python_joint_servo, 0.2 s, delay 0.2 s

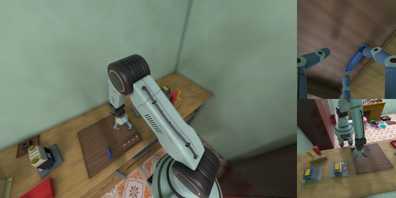R joints -12 43 108 -2 25 102, 459 101 43, 0 0 -100, 2 -100 0, 74, tips 0 -45 146, 39 22 147, -39 22 146. Torso joints 316. Base. Camera 34 164 768, 55 -39 -73, -58 -82 0
arm.servo_j([-0.209, 0.744, 1.890, -0.030, 0.434, 1.785])
arm.gripper.move(0.074)
arm.move_thumb(0.000, -0.045, 0.146)
arm.move_index(0.039, 0.022, 0.147)
arm.move_middle(-0.039, 0.022, 0.146)
torso.move(0.316)
base.move(0.000, 0.000, 0.000)

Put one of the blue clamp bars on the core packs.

arm.servo_j([-0.210, 0.770, 1.885, -0.031, 0.414, 1.788])
arm.gripper.move(0.050)
arm.move_thumb(0.000, -0.032, 0.146)
arm.move_index(0.028, 0.016, 0.147)
arm.move_middle(-0.028, 0.016, 0.147)
